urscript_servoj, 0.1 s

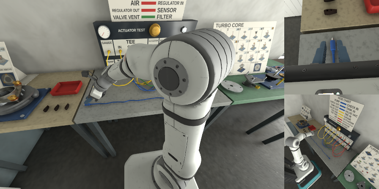R joints -33 7 115 60 46 -96, 411 393 886, -1 74 -68, 100 0 -1, 23. Torso joints 243. Base. Camera 5 139 1278, 72 -10 -69, -14 -99 0
servoj([-0.5761, 0.1261, 2.0116, 1.0463, 0.7982, -1.6789])
rq_move(201)
set_torso([0.243])
set_base([0.000, 0.000, 0.0000])

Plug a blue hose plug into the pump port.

servoj([-0.5898, 0.1646, 2.0290, 1.1112, 0.7619, -1.7573])
set_base([0.000, 0.000, 0.0002])
